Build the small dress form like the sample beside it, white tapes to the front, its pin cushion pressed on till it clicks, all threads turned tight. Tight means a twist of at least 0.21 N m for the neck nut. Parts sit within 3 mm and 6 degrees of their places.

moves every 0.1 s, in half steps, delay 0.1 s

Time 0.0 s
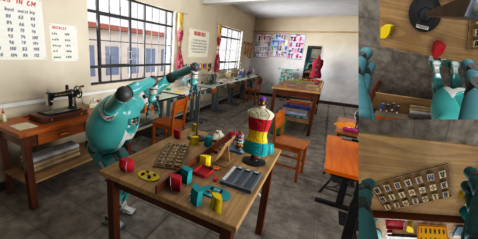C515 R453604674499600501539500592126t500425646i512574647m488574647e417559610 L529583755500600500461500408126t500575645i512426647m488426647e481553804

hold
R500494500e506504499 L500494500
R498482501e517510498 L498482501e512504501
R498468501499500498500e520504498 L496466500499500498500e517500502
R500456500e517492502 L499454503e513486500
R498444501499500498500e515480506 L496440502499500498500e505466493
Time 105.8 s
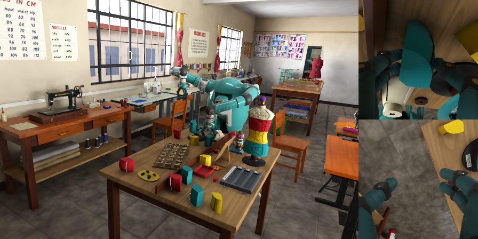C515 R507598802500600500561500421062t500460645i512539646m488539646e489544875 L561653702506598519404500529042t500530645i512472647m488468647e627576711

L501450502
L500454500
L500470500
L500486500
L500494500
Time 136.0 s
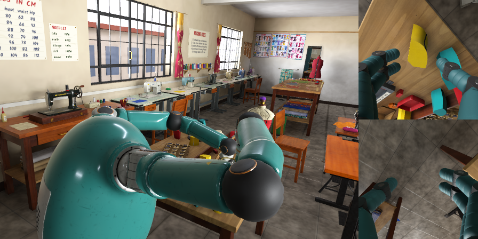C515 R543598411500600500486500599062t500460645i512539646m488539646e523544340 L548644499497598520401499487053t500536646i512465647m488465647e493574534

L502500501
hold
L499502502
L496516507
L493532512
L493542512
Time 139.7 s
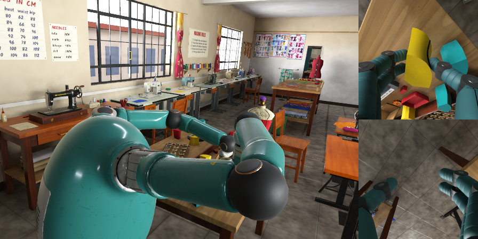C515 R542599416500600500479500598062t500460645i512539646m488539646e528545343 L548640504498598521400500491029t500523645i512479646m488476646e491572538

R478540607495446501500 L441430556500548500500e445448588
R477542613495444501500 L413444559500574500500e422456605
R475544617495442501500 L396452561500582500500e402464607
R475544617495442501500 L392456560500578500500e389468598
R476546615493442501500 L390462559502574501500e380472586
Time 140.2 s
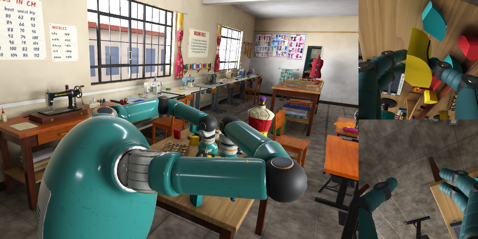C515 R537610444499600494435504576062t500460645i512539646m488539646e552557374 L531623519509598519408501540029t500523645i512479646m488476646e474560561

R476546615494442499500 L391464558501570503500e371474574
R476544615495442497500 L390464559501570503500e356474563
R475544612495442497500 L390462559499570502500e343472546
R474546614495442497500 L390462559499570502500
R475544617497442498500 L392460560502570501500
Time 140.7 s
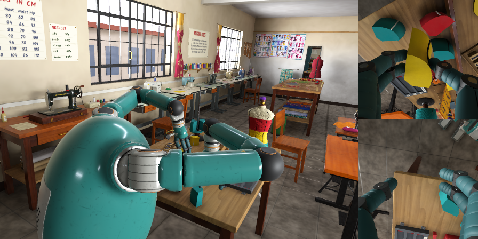C515 R530622475505599488405508530062t500460645i512539646m488539646e557567413 L501613534519598510453501588029t500523645i512479646m488476646e436552580

R477544613498442496500e462514612 L393462559502570501500
R477542609498444496500 L397462556502568501500
R477540604498446496500 L402464555500564500500
R479538597499450495500 L409468551500560500500
R485528574499462495500 L429474540502548501500
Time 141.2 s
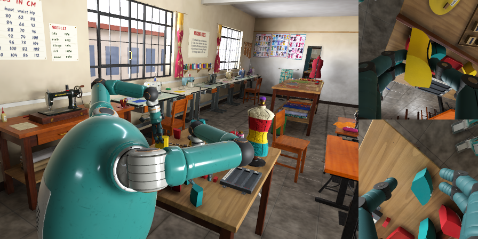C515 R524634505513598489403511478062t500460645i512539646m488539646e546572443 L473602549522598497514500599029t500523645i512479646m488476646e389544575

R490518550501474498500 L453482526502534501500
R497510526501486498500 L478490515502518501500
L493496505
hold
hold
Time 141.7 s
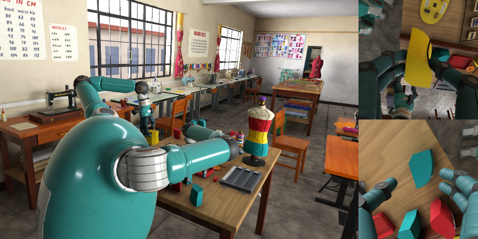C515 R522639517518598491411513457062t500460645i512539646m488539646e538573453 L461598556520598492539500592029t500523645i512479646m488476646e375541566

R499518497502502501500
R498536496
R499544495
R502542497
R504540498
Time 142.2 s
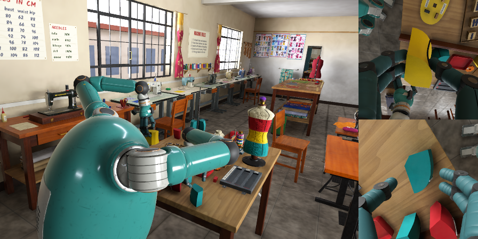C515 R521645516518598492410513458062t500460645i512539646m488539646e538577452 L461598556520598492539500592029t500523645i512479646m488476646e375541566

R506532497
R504520498
R503506499502500501500
R500500500
Rt500504500i500496500m500496500
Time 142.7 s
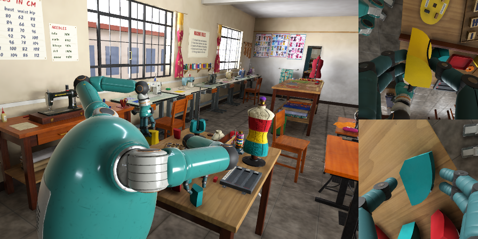C515 R522652516518598492410513458062t500460645i512539646m488539646e538581452 L461598556520598492539499592029t500523645i512479646m488476646e375541566

Rt500512500i500488500m500488500
Rm500488500
Rt500512500i500489500m500488500
Rt500501500i500499500m500499500
Rt500506498i500496499m500496499
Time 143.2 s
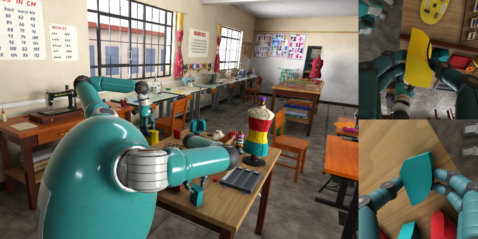C515 R522652516518598492410513458041t500470645i512529646m488528647e538581452 L461598556520598492539499592029t500523645i512479646m488476646e375541566

Rt500512496i500491498m500492498
Rt500516495i500488497m500489497
Rt500514496
Rt500515496i500486497m500488497
R500498500
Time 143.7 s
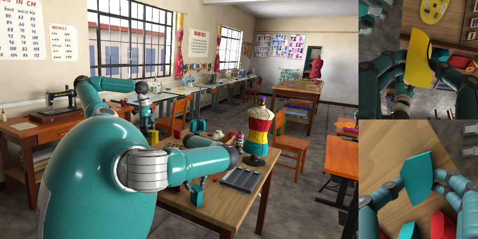C515 R522652516517598492410513458038t500473644i512528646m488527646e538581452 L461598556520598492539499592029t500523645i512479646m488476646e375541566

R500486500
R500472500
R500458500
R500450500e504466500 L500500500
R500456500
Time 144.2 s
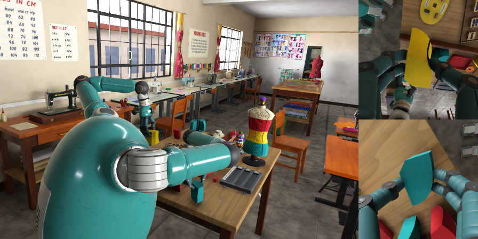C515 R522645516518598492410513458038t500473645i512528646m488527646e539578451 L461598556520598492539499592029t500523645i512479646m488476646e375541566

R500468500
R500484500
hold
hold
hold
R504492481500504500500
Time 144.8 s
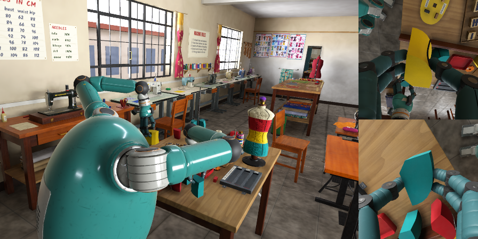C515 R522639516518598492410513458038t500473645i512528646m488527646e540573451 L461598556520598492539500592029t500523645i512479646m488476646e375541566

R508484458500506500500
R513474434500510500500
R517466413499514502500
R520458396499514502500
R521456390500516500500
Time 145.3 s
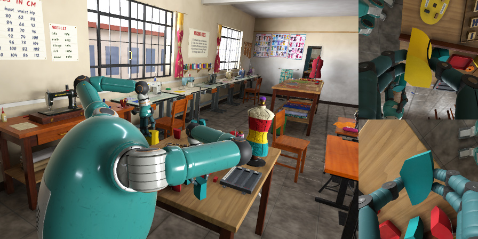C515 R525634502517598491407513465038t500473645i512528646m488527646e547571440 L461598556520598492539500592029t500523645i512479646m488476646e375541566

R523454387498518499500e536466401
R522454388497516501500e528464399
R521454386497516501500e520466392
R521456386499518502500
R523454387500518500500
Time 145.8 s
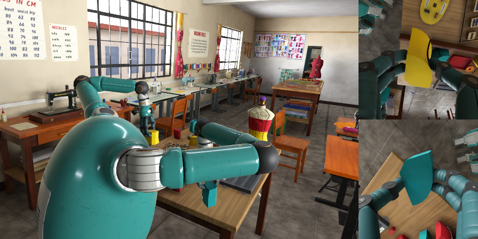C515 R531622472516598489403513479038t500473645i512528646m488527646e556563412 L461598556520598492539500592029t500523645i512479646m488476646e375541566

R523454387497516501500
R523454387497516501500
R521454386499518502500
R520454387500516500500
R521454390498516499500
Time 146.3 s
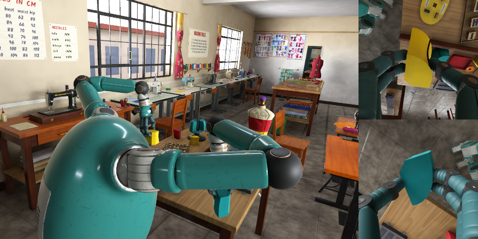C515 R537609441513598486401513495038t500473645i512528646m488527646e553554378 L461598556520598492539500592029t500523645i512479646m488476646e375541566

R522458397497516501500
R519462407499514502500
R514470427500510500500
R509480452498508499500
R506490478
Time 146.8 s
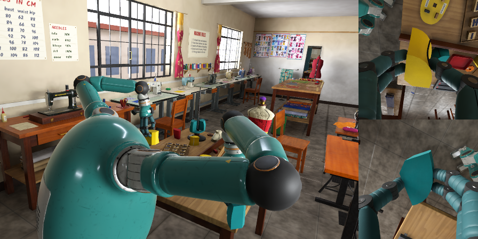C515 R542599415511598485401513507038t500473645i512528646m488527646e535546349 L461598555520598492539499592029t500523645i512479646m488476646e375541566

hold
hold
hold
hold
B500502504
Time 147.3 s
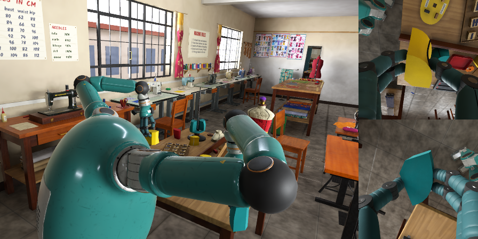C515 R543597412511598484401513509038t500473645i512528646m488527646e532546347 L461598556520598492539500592029t500523645i512479646m488476646e375541566

R500500500 B500504510
B501507517
Ri500486496 B501510524
B501513531
B502516538
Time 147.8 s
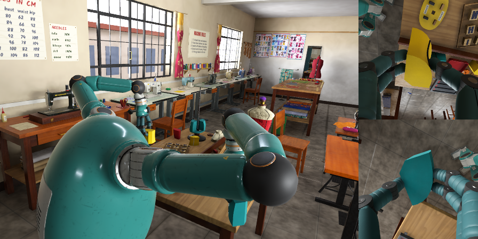C515 R543597419512598485401513504038t500473645i512528646m488527646e536546354 L455598559521598493535499594029t500523645i512479646m488476646e368541565

B502518544
B502521549
B502523555
B502525561
B502527565
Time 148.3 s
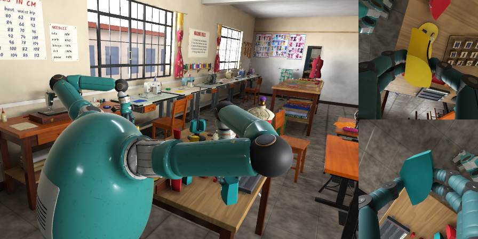C515 R542598447514598487402513487038t500473645i512528646m488527646e546546382 L431598569521598497518499598029t500523645i512479646m488476646e344541560

Lt500486496i500511497m500515496 B502529569
B502530573
B502532577
B502533580
B502534581
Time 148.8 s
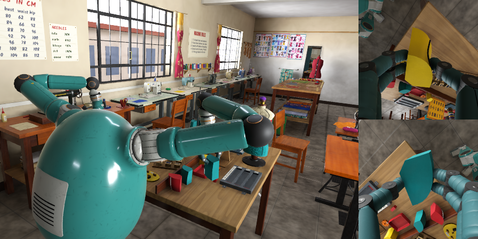C515 R530598489517598491409513461038t500473645i512528646m488527646e552546427 L391598577522598503491499600028t500524645i512479646m488477646e309541545

B503535584
B503535584
B502535584
B502535584
B502534583
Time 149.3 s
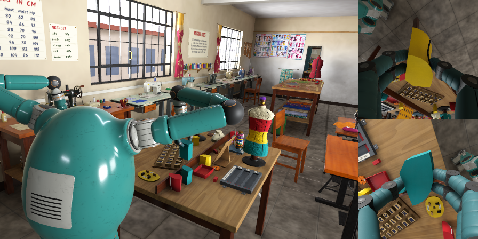C515 R503598531519598497425513435038t500473645i512528646m488527646e543546479 L343598572520598509461500592028t500524645i512480646m488477646e276541516

B502534582
B502533579
B502532576
B502530573
B502529570
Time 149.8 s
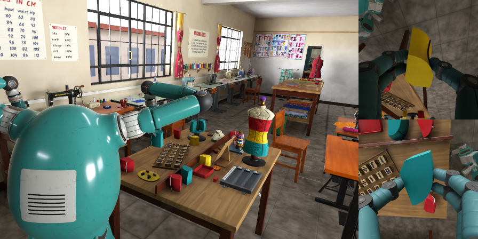C515 R465597562520598503448513415038t500473645i512528646m488527646e519546524 L301598553516598515435500576028t500524645i512480646m488477646e253541480

B502527566
B502525560
B502523554
B502520549
Rt500514497i500485496 B502518543
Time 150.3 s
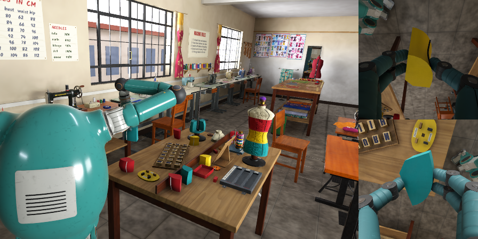C515 R430597578518598507470513405038t500473645i512528646m488527646e491546554 L272598529512598518419500558028t500524645i512480646m488477646e244541447

B502515537
B501513530
B501510523
Li500509498 B501507516
B501503510
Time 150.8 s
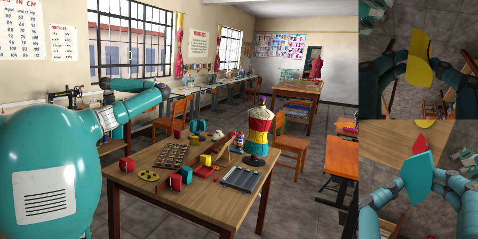C515 R409597582517598510483513402038t500472645i512527646m488526646e474546567 L260598514510598520412500547028t500524645i512480646m488477646e242541428

hold
hold
hold
hold
hold
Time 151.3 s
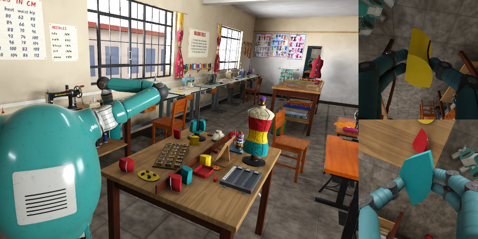C515 R407597583517598510484513402038t500472645i512527646m488526646e471546569 L259598512509598520411499545028t500524645i512479646m488477646e242541426

hold
hold
Rt500515496i500486495m500490498
B502501498
B506502495
B510504492
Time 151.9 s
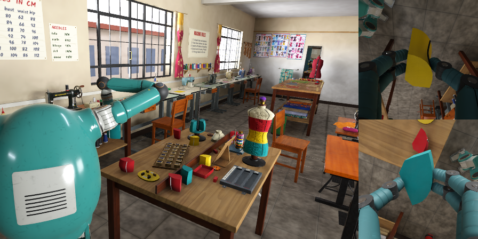C515 R407597583517598510484513402038t500472645i512527646m488526646e471546569 L258598512509598520411499546028t500524645i512479646m488477646e242541427

B513506489
B516507486
B519508483
B523509480
B526511477
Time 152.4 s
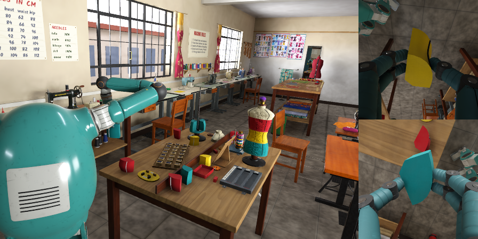C515 R406597586517598510480513403037t500472645i512527646m488526646e469546569 L254598522510598519413499550028t500524645i512479646m488477646e234541438

B529512475
B532513472
B535514469
B538515467
B541516465
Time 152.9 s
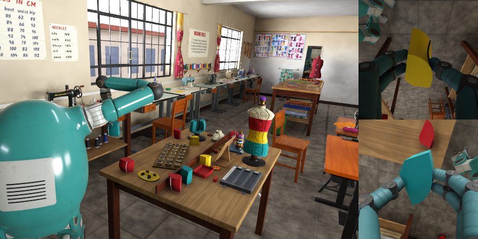C515 R403597594518598508470513405037t500472645i512527646m488526646e464546570 L246598545512598518419499558028t500524645i512479646m488477646e217541463

B545518462
B547519460
B549519458
B552520455
B553520454
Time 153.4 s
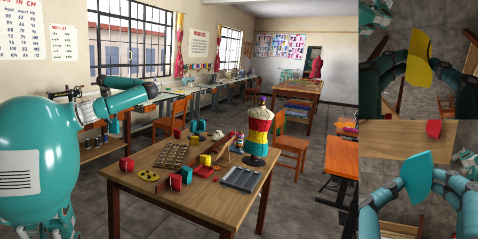C515 R400597606519598505457513411037t500472645i512527646m488526646e458546574 L237598581515598516428499569028t500524645i512479646m488477646e197541504

B556521451
B558522450
B561524448
B563524447
B564524445
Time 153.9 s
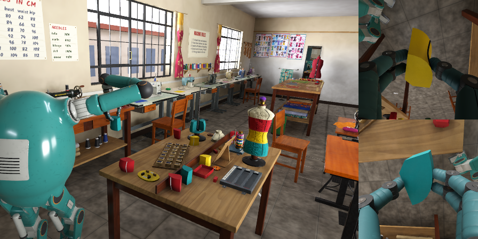C515 R400597621520598502441513420037t500472645i512527646m488526646e450546579 L235598626517598513442499581028t500524645i512479646m488477646e181541558

B565524444
B566525443
B568526441
B569526441
B570526440
